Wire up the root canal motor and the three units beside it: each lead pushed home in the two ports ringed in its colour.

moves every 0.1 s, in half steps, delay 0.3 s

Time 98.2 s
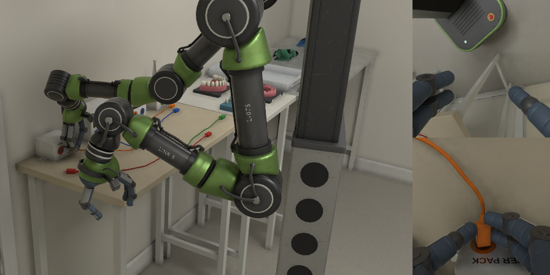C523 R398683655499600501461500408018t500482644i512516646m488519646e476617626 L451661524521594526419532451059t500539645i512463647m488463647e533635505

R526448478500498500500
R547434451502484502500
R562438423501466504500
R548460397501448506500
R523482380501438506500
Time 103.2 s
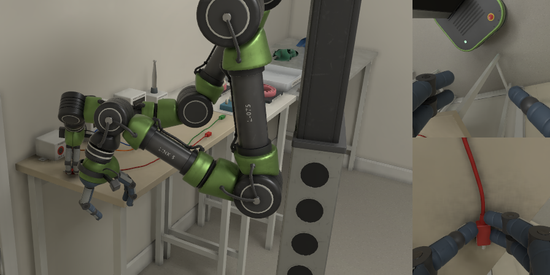C523 R404687623493600500508500400008t500488645i512512646m488515647e495628613 L451661524521594526419532451059t500539645i512463647m488463647e533635505

R518494586498566498500
R495518586498556498500
R469530572500540498500
R452522553
R451514536500510500500t500515493i500488495m500486495
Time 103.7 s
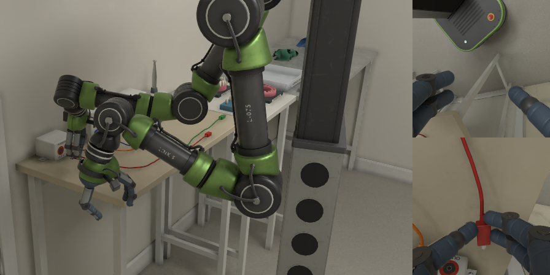C523 R406679634494600501473500404008t500488645i512512646m488516647e490626617 L451661524521594526419532451059t500539645i512463647m488463647e533635505

R466504521t500517492i500487494m500484494
Rt500516492m500485494
Rt500513494i500490495m500487495
Ri500490496
hold
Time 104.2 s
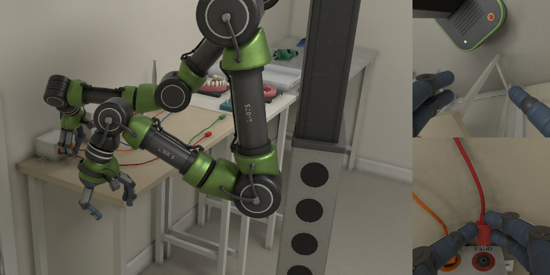C523 R398683643496600502461500408007t500489644i512511646m488516647e479619620 L451661524521594526419532451059t500539645i512463647m488463647e533635505

hold
R500496502500502500500
R495494503500504498500
R491494507
R488496508
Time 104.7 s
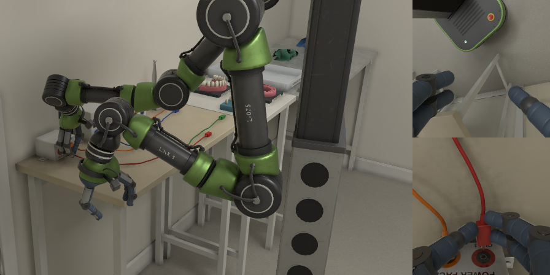C523 R397683643495600502460500408008t500489644i512512646m488516647e479619620 L451661524521594526419532451059t500539645i512463647m488463647e533635505

R488498508
R489498506
R489498506
R489498506
R491498507
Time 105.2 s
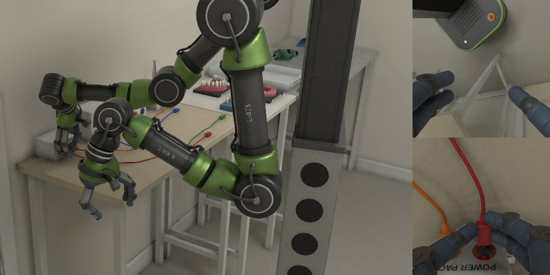C523 R395682645496600502459500409008t500489644i512512646m488516647e476617621 L451661524521594526419532451059t500539645i512463647m488463647e533635505

Rt500515493i500488495m500485494
Rt500517492i500486494m500484493
Rt500518491i500485494m500482493
hold
R495496503
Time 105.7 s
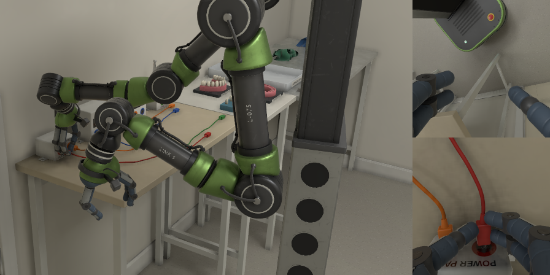C523 R394682645497600502459500409007t500489644i512512646m488516647e474615622 L451661524521594526419532451059t500539645i512463647m488463647e533635505

R491496505t500518491i500485493
R484496509
R478496512
R475494516
R473494516
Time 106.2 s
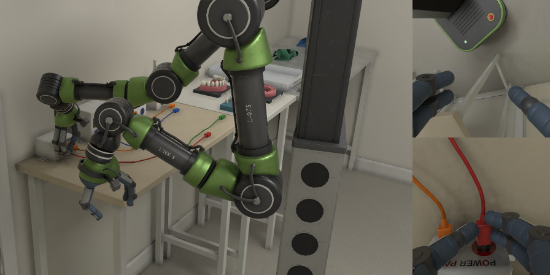C523 R394682645497600502459500409007t500489644i512512646m488516647e473614622 L451661524521594526419532451059t500539645i512463647m488463647e533635505

hold
R486496510
R495496505
R502496500
R506496499
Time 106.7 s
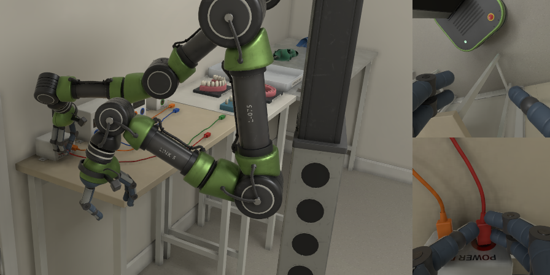C523 R392682646498600501459500409007t500490644i512512646m488516647e470612622 L452661523521594526419532451059t500539645i512463647m488463647e533635505

R507496497
hold
hold
hold
hold
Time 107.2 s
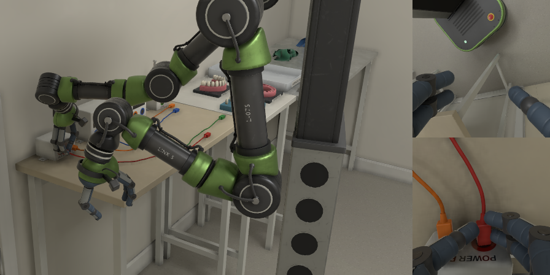C523 R393682646496600502459500409007t500489644i512512646m488516647e473614622 L451661524521594526419532451059t500539645i512463647m488463647e533635506

hold
L498482500498492502500t500496500i500504500m500504500
R502498500t500511495i500491496m500487495 L494466501497482504500t500488500i500512500m500512500
Rt500498499i500501499m500497498 L486458502495472507500t500488500i500512500m500512500
Rt500489501i500509500m500504499 L480464501494464509500t500488500i500512500m500512500
R502496500t500488502i500510501m500505500 L474476500492458511500t500495499i500505499m500505499
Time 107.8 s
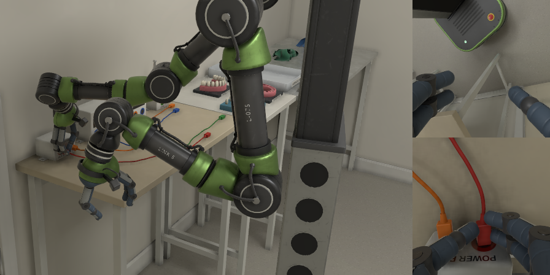C523 R393682646496600502459500409007t500489644i512512646m488516647e473614622 L451660524520594526420531449055t500537645i512464647m488464647e532635505

R504490499t500490502i500509501m500505500 L469486501492454513500t500481493i500516495m500516495
R513468494t500496501i500504501m500503500 L467494501491452517500t500495499i500505499m500505499
R524444488i500501500m500501500 L466498498493452519500t500483494i500514496m500514496
R544422477t500501500 L464498496492452523500t500507503i500495502m500495502
R564418472498498500500 L465496494494454523500t500508503
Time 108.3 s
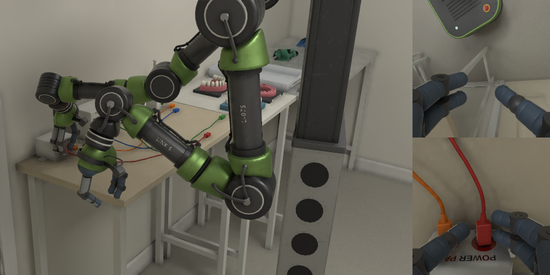C523 R393682646496600502459500409027t500477646i512521647m488521647e474615622 L446655524507597525434523428017t500517642i512483645m488483645e528636505

R587436491490486498500 L465494494494454525500
R607460514480474497500 L463490494493456527500
R632476533472466499500 L463488492495456530500
R652478534469464503500 L463484494495458532500
R667478519467458502500 L463480492496458534500
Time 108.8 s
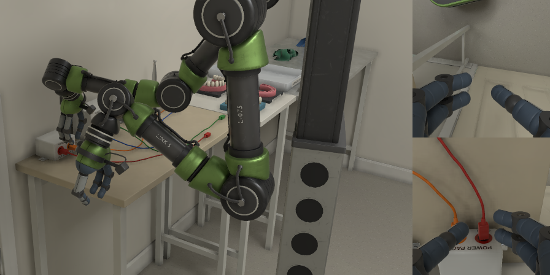C523 R403668642496600500462498407026t500478646i512522647m488522647e487624621 L438654523485597519458511410024t500521645i512480646m488480646e527636504

R673476497467448501500 L465476490496460534500
R671480471471438501500 L466472488496462536500
R667484450475430504500 L466470486496462536500
R662490430482422509500 L468468486498466536500
R656492421486420512500 L471466489498468534500
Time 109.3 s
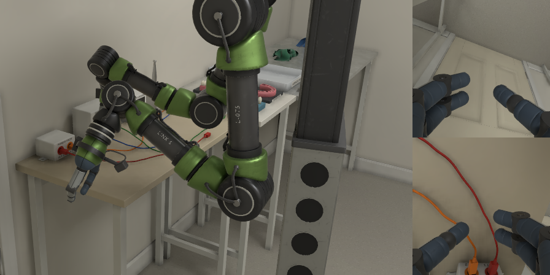C523 R434664646499597477490477403026t500478646i512522647m488522647e515635622 L429651521460591508485502401025t500522645i512479646m488479646e526636503

R639492422489422514500 L477466490499472532500
R617492433494432513500 L483470491499476528500
R576494456496454510500 L489478494
R541496477 L494488497
hold
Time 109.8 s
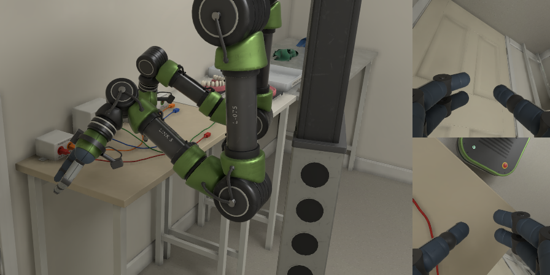C523 R465662632507595468541468415026t500478646i512522647m488521647e548636613 L423644518439579495508499400025t500522645i512479646m488479646e524636502

hold
hold
hold
hold
hold
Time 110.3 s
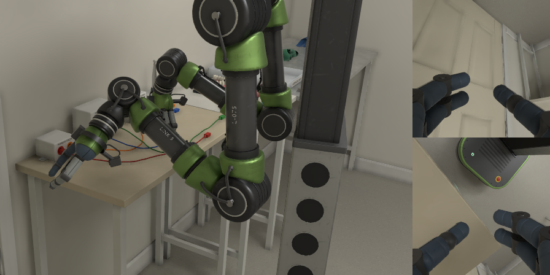C523 R472662628509594468554469422026t500478646i512522647m488521647e554635612 L421642518435576492512500401025t500522645i512479646m488479646e524636503

R502500498
R502502498
hold
hold
hold
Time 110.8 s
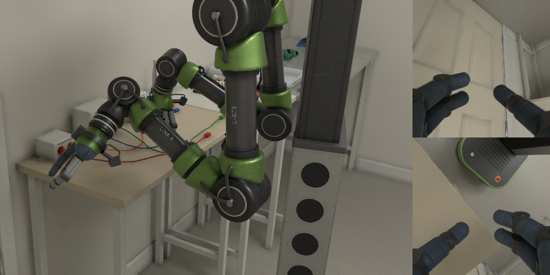C523 R472662628509594468554469422026t500478646i512522647m488521647e554635612 L421642518435576492512500401025t500522645i512479646m488479646e524636502

hold
B500496497
B500490493
B501482487
B501475482
B501467477
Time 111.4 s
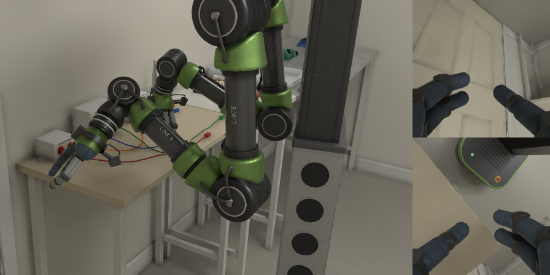C523 R473662629509595468554469421026t500478646i512522647m488521647e555635614 L421642520435576493511500401025t500522645i512479646m488479646e524636504

B501460473
B501454468
B501448463
B501443460
B501439457
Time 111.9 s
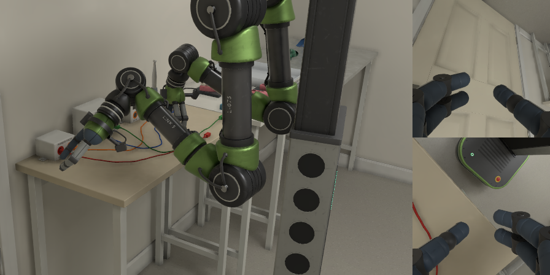C523 R482662653506594468547469417026t500478646i512522647m488521647e563635630 L422642549435576498503500400025t500522645i512479646m488479646e522636524

B500436454
B500432452
B500429450
B501428449
B500427448
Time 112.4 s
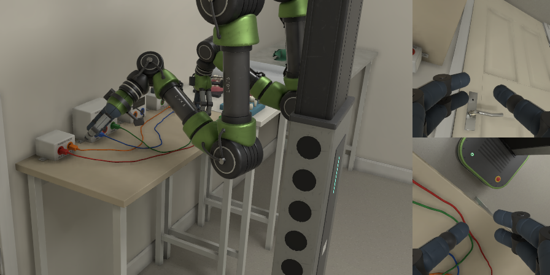C523 R505662693501594467533469411026t500478646i512522647m488521647e582635657 L429642599435576509487500401025t500522645i512479646m488479646e525636559

B500427449
R502498498 B500428449
B501430450
B501433452
B500436455
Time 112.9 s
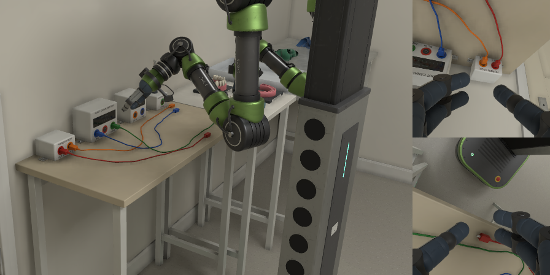C523 R540662734494594467516469406026t500478646i512522647m488521647e608635685 L448642657438576520469500405025t500522645i512479646m488479646e534636599

B500440458
B501444461
B501450464
B501456468
B501462473
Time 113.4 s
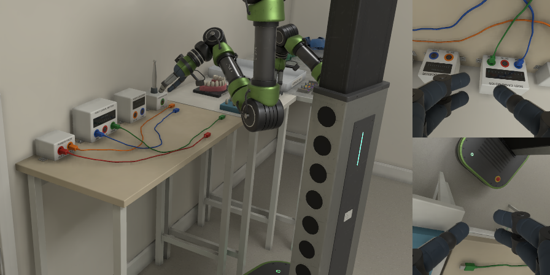C523 R577662764489594469501468405026t500478646i512522647m488521647e635635704 L473642703442576530454500411025t500522645i512479646m488479646e548636632

B501469478
B501476483
B501484488
B500491494
hold
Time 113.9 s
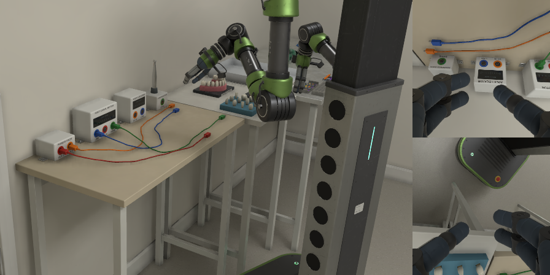C523 R600662779486594470492468405026t500478646i512522647m488521647e652635714 L490642727445576535446500416025t500522645i512479646m488479646e559636649

hold
hold
hold
hold
hold
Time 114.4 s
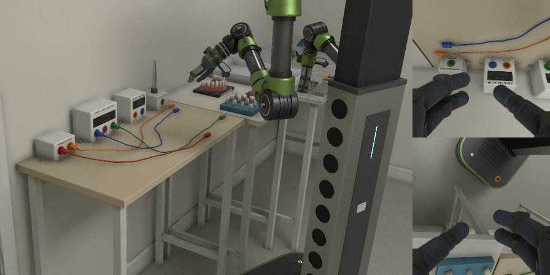C523 R602662780486594470491469405026t500478646i512522647m488521647e654635715 L492642729445576536445500417025t500522645i512479646m488479646e560636651

L492518521495516495500
L483536542492532488500
L474550558487550483500
L473552564483558481500
L473552562479564482500
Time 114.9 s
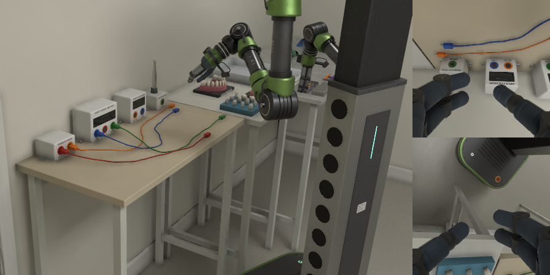C523 R602662780486594470491469406026t500478646i512522647m488521647e654635715 L491644732450578538440500420025t500522645i512479646m488479646e560637652

L475548561476566484500
L476546557474568485500
L478542555474568487500
L479542553473568489500
L479540553473568493500
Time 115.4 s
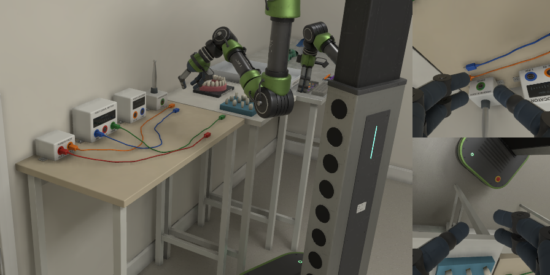C523 R602662780486594470491469406026t500478646i512522647m488521647e654635715 L486655745478588541412500453026t500522645i512479646m488479646e556637662

L479542553472568497500
L478542555472568499500
L478546559471566501500
L477550561471566503500
L473558564472564507500
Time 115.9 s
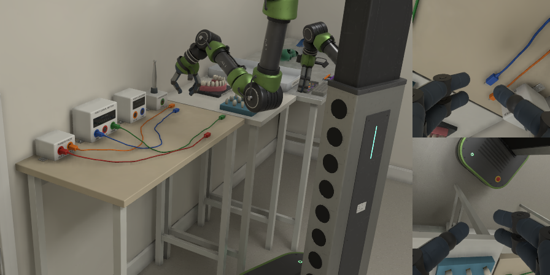C523 R602662780486594470491469406026t500478646i512522647m488521647e654635714 L483664756499596528400500498026t500522645i512479646m488479646e548636674

L470564566476560508500
L469564560483546507500
L473558548489528504500
L482540531
L491520515500504502500
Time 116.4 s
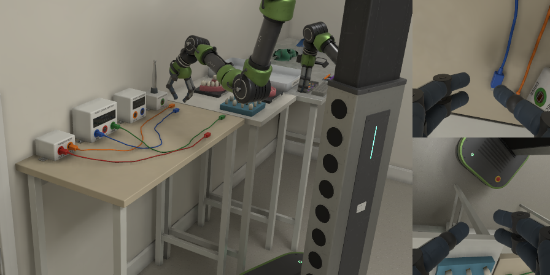C523 R602662780486594470491469406026t500478646i512522647m488521647e654635714 L477676768504600508408500540026t500522645i512479646m488479646e540633686

hold
hold
hold
hold
hold
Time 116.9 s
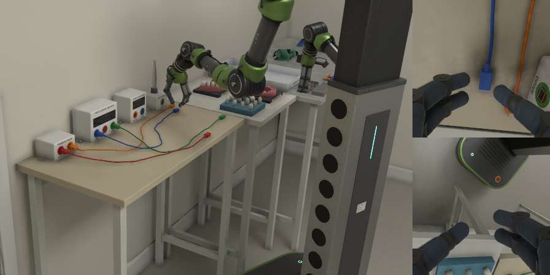C523 R602662780486594470491469406026t500478646i512522647m488521647e654635714 L475681772503600506411500545026t500522645i512479646m488479646e537632690

hold
L498498500
hold
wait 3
L497518495500504500500
L491534492500508500500
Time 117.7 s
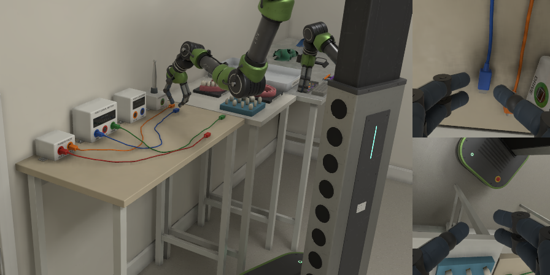C523 R602662780486594470491469406026t500478646i512522647m488521647e654635714 L474681773503600506411500545026t500522645i512479646m488479646e537632690

L491542492
L495536495
L498524498
hold
hold
hold
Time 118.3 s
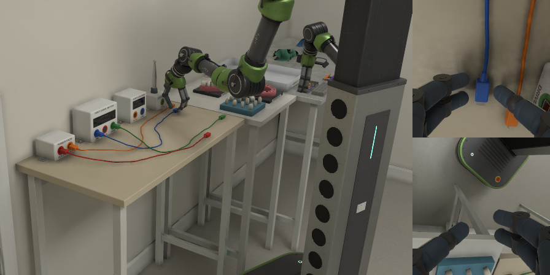C523 R602662780486594470491469406026t500478646i512522647m488521647e654635714 L473687772504600506412500548026t500522645i512479646m488479646e537632690

hold
Lt500496500i500504500m500504500
hold
Li500504500m500504500
Lt500496500i500504500m500504500
Li500504500m500504500
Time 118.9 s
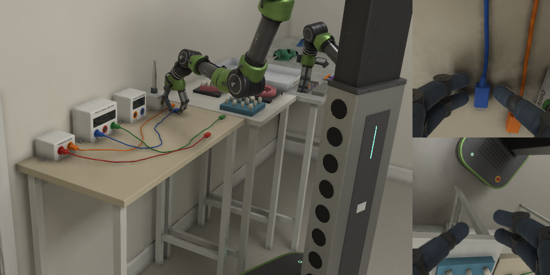C523 R602662780486594470491469406026t500478646i512522647m488521647e654635714 L473688772503600506412500548022t500520645i512481646m488481646e537632690

Lt500496500i500504500m500504500
Lt500496500i500504500m500504500
Lt500501500i500504500m500499500
Li500504500m500499500
Li500502500
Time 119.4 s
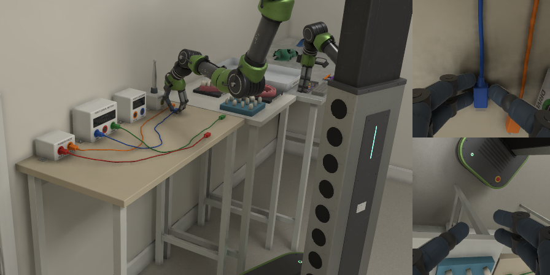C523 R602662780486594470491469406026t500478646i512522647m488521647e654635714 L473688772503600506412500548012t500515645i512487646m488486647e537632690

Lt500491497i500504498m500507498
Lt500484494i500509496m500513496
Lt500487495i500508496m500510496
Lt500487495i500508496m500511496
Lt500487494i500509496m500512495
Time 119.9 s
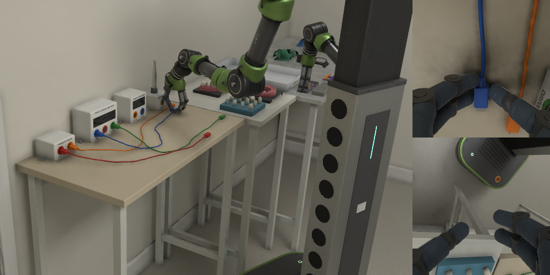C523 R602662780486594470491469406026t500478646i512522647m488521647e654635714 L473688772503600506412500548010t500515645i512490646m488486646e537632690

Lt500486494i500510496
Lm500513495
Lt500486494
hold
Lt500485493i500511495
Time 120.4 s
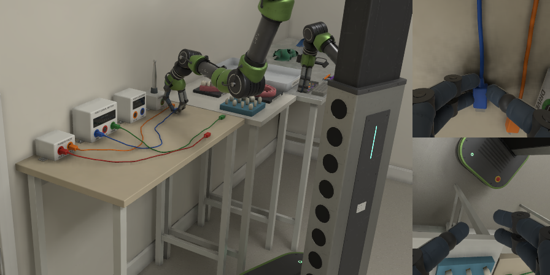C523 R602662780486594470491469406026t500478646i512522647m488521647e654635714 L473688772503600506412500548008t500513644i512490646m488486647e537632690

L502496498m500514494
L501476494500496500500t500484493i500512495
L502452488500488500500m500515494
L502430476498468498500t500484493
L504420464499448496500t500483492i500513494
L506424454499434496500m500516493
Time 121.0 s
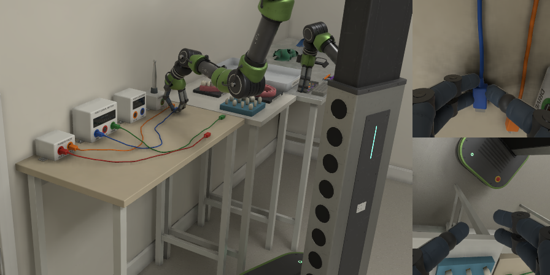C523 R602662780486594470491469406026t500478646i512522647m488521647e654635714 L473686771503600506411500546008t500513644i512490646m488486647e537632689

L505434450499428496500t500482492i500514494m500517493
L501448445499426494500
L496460442499426494500
L492472438499424494500
L489482435499424494500
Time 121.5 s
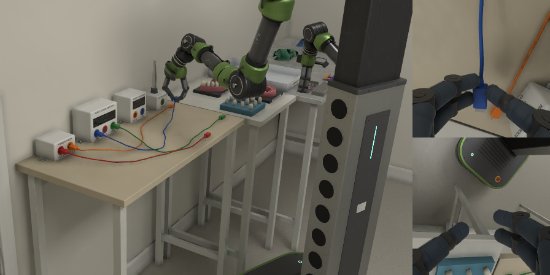C523 R602662780486594470491469406026t500478646i512522647m488521647e654635714 L474672763504600507400503507007t500512644i512490646m488486647e538632688

L487492435499426494500
L483500434501426494500
L479512433501426494500
L475524435503426494500
L465544443503426496500
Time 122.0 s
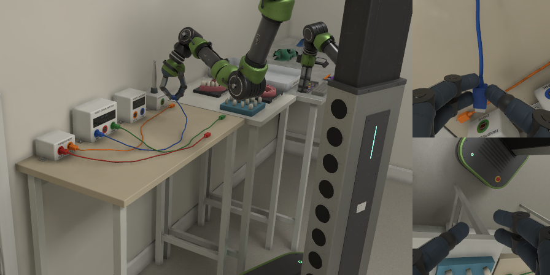C523 R602662780486594470491469406026t500478646i512522647m488521647e654635714 L471668751504599510410508456007t500512644i512490646m488486647e537632687

L455560454503430496500
L442566474500450498500
L431560490500472498500
L432542507
L443522515
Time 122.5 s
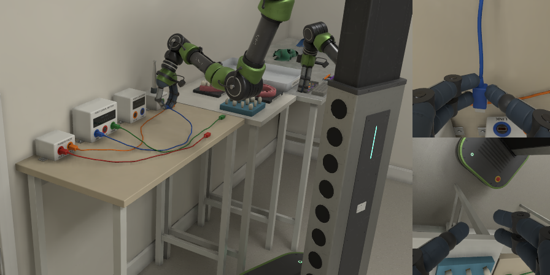C523 R602662780486594470491469406026t500478646i512522647m488521647e654635714 L464677741502599513442511420007t500512644i512490646m488486647e533632686

L463508514
hold
hold
hold
hold
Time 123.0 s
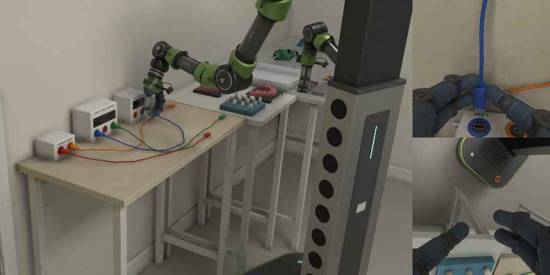C523 R602662780486594470491469406026t500478646i512522647m488521647e654635714 L453683743502599513446512417007t500512644i512490646m488486647e525628691

hold
L493498505503500505500
L484498511505500507500
L480498513
L480498513
L484498509
